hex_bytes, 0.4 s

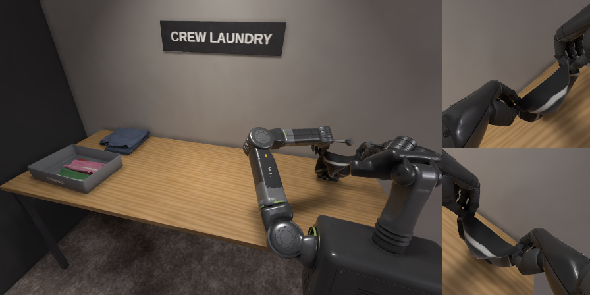R 682 531 825, -7 96 27, 12 -26 96, 0, tips 15 48 120, 19 57 125, 4 55 124, -13 51 122, -28 54 109. L 524 531 873, 19 96 19, -41 25 -88, 0, tips 14 -52 119, 25 -54 125, 3 -57 126, -12 -50 122, -28 -52 109. Base. Camera 733, 1 50 87, 100 -2 0

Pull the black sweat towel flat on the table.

7FD803803800800800FFF8008008008008008008008008008008008008008008007FB8047F88087E8808FFF80080080080080080080080080080080C800800800800800800800
